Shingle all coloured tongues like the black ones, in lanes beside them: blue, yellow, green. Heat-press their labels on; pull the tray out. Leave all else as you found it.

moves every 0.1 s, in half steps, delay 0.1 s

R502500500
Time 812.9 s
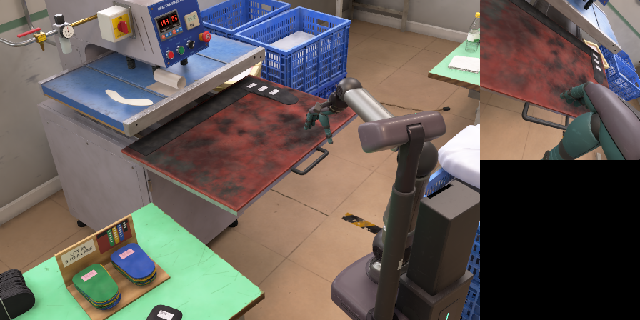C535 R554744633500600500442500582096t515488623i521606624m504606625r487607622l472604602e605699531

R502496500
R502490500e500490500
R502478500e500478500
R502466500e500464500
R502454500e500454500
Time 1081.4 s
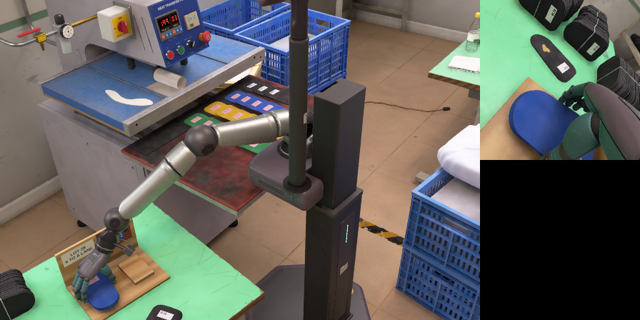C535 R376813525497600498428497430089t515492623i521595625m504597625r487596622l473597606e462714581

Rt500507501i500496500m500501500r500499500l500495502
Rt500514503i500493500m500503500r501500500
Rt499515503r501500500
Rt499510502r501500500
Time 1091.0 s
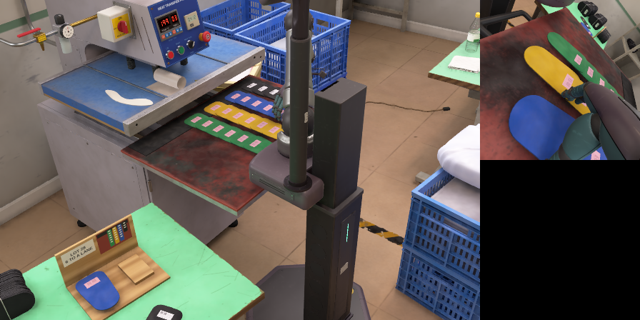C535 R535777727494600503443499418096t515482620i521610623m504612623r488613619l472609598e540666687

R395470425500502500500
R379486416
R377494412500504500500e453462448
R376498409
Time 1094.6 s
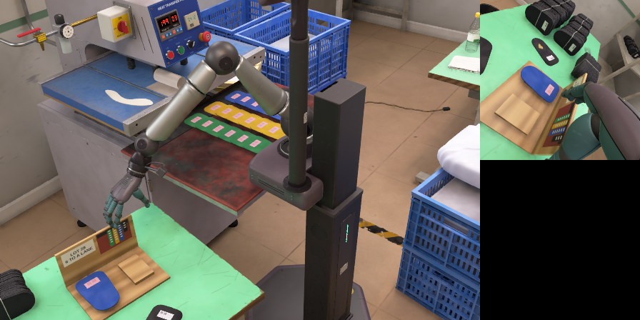C535 R399773564499600501431500428096t515482620i521610623m504612622r488613619l472609598e479663609

R443520367
R448548380498504500500
R460580410
R473606444498504502500
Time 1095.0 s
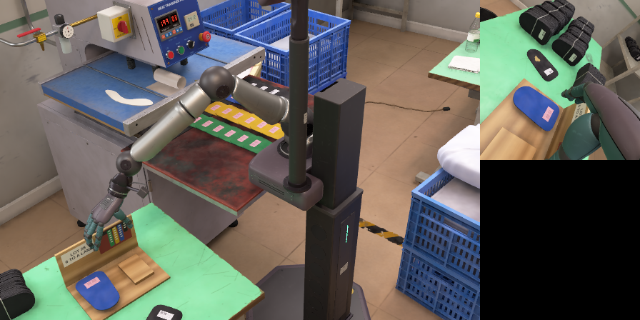C535 R389776542500600501429501429096t515482620i521610623m504612622r488613619l472609598e475674591

R485608476498504502500
R493594495498504500500
R498566502
R501538504500502500500
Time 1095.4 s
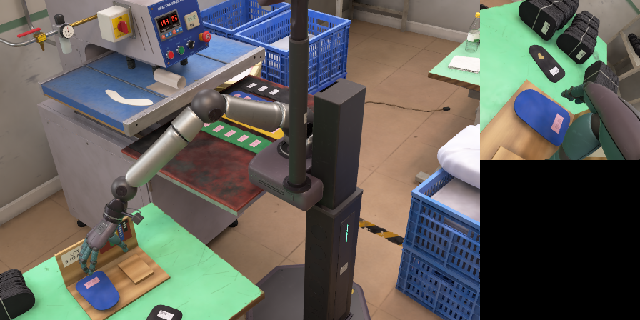C535 R385792535500600500428500431096t515482620i521610623m504612622r488613619l472609598e468688586

hold
hold
hold
hold
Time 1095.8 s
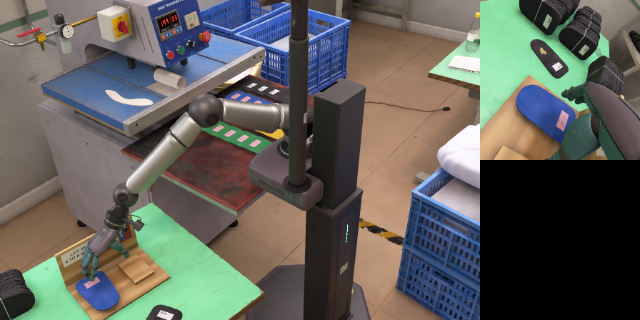C535 R385797535500600500427500431096t515482620i521610623m504612622r488613619l472609598e466691586

hold
hold
R505498503
hold
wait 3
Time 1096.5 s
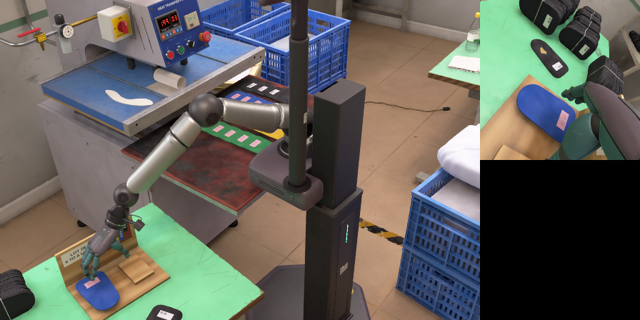C535 R385797536500600500427500431096t515482620i521610623m504612622r488613619l472609598e466691586

R494508489
R483520477498498502500
R467540458
R454556444496498503500
R459568447496498503500
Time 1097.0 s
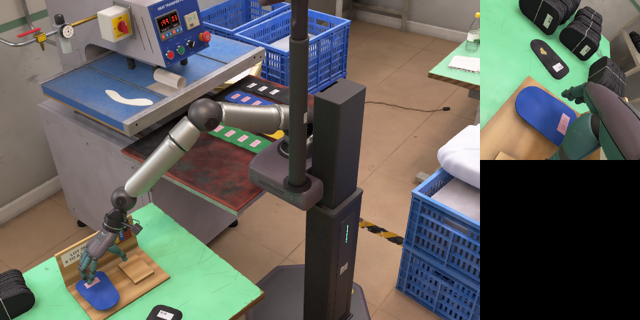C535 R383800533500600500428500431096t515482620i521610623m504612622r488613619l472609598e465696584

R469570459496498503500
R485556476496498503500
R494540489497498505500
hold
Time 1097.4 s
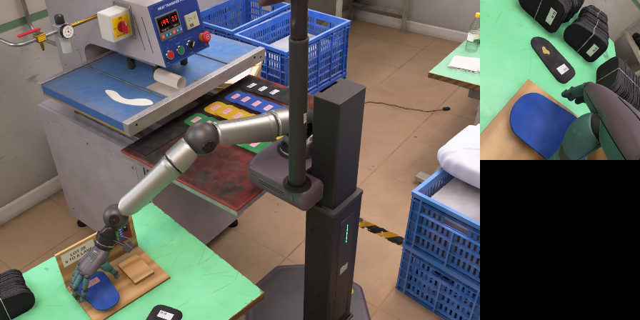C535 R376811525499600498429498430096t515482620i521610623m504612622r488613619l472609598e462712580

hold
R502502502
R502500502500500500500
hold
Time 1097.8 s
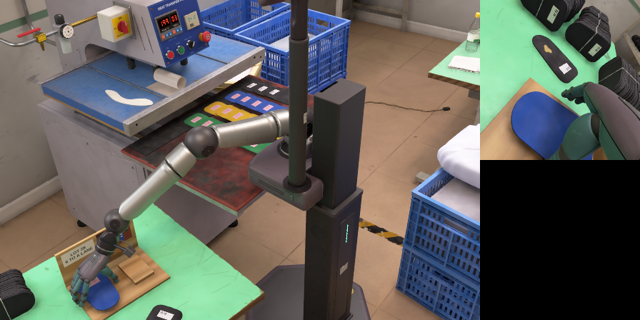C535 R376814525497600497429496430096t515482620i521610623m504612622r488613619l472609598e461715581

hold
hold
Rt500512504i500485503m500487503r500488503l500490507
Rt500513504
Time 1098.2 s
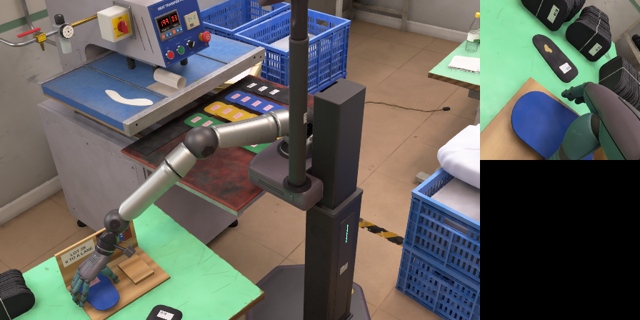C535 R376814525498600498429497430096t515482620i521609623m504612623r488612619l472609599e461715581

Rm500489502r500490502l500491506
Ri500489500m500488500r500488501l501491504
Rt500492497i500501500m500488500r500487500l501490504
Rm500488500r500488500
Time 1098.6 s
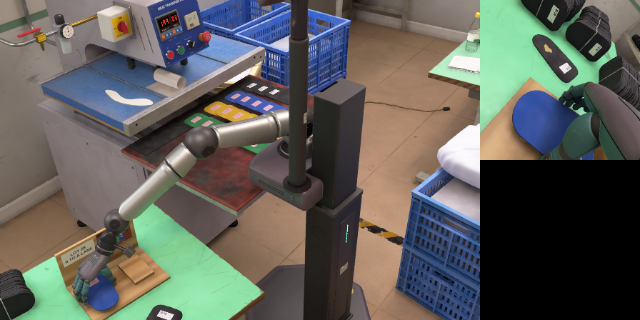C535 R376814525498600498429497430089t515491623i521594625m504595625r488596622l472596607e461715581

Rt500501500i500499500m500503500r500497500l500498501
Rt499506502
Ri500496500m500508500r500499500
R502498502m501500500r500499500
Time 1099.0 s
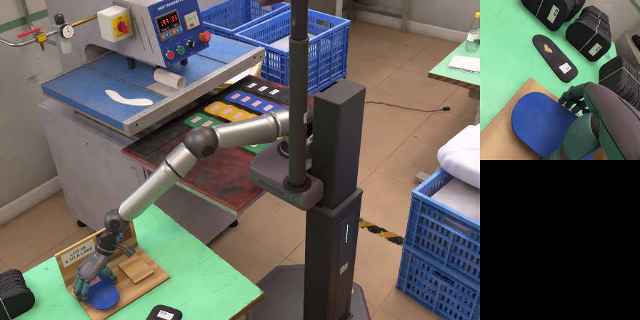C535 R376814525498600498429497430091t515488622i521593625m504595625r488591622l472592608e461715581

R502494502t500507503i500493500m500493500r500499500l500496501
R502486502l500494501
R504466499e509480492
R506440499i500496500m500498500e514460489
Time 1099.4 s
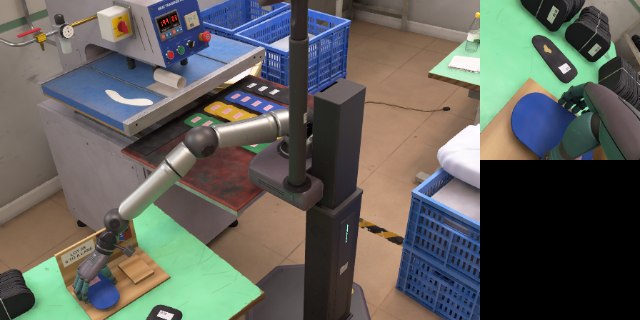C535 R376813525497600498429496430088t515488623i521591625m504592625r488590622l473587609e461714581

R507410496
R509380494
R509360494
R511350494
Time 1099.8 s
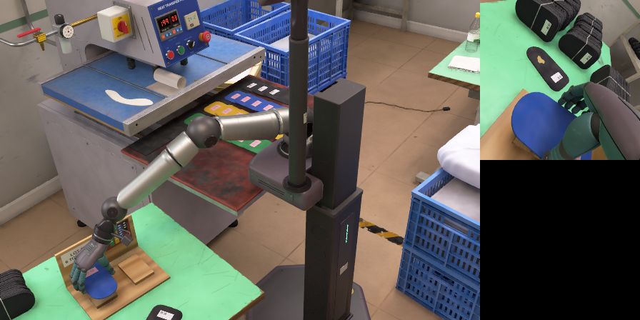C535 R377799524497600497429496430088t515488623i521591625m504592625r488590622l472586609e464705580

R516354511
R530368537500498500500
R541398573e539392543
R552434606502496500500
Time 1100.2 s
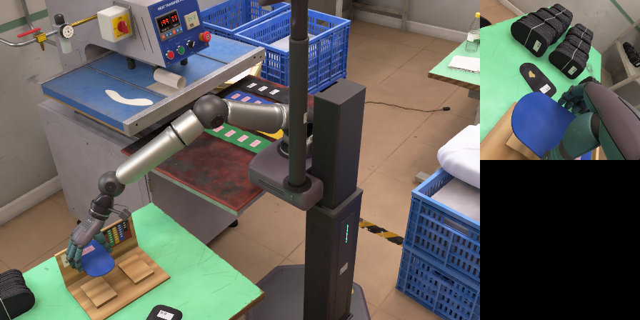C535 R379776526497600497429496429088t515488623i521591625m504592625r488590622l472586609e470689581

R561468624
R565488634502496500500
R568496637
R568498637502496502500
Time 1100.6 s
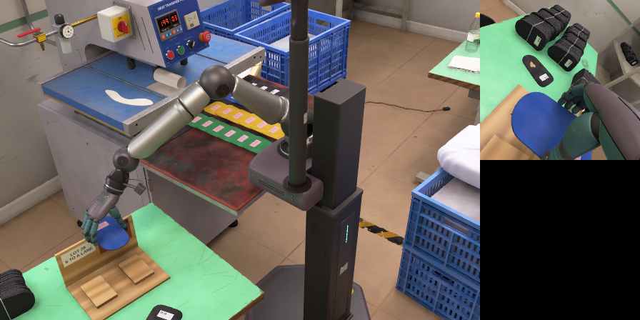C535 R388770546497600498430496428088t515488623i521591625m504592625r488590622l472586609e475672594

R570498637
R572498637502496500500e527450605
R574498634502496500500e531456604
R574500634e536460601
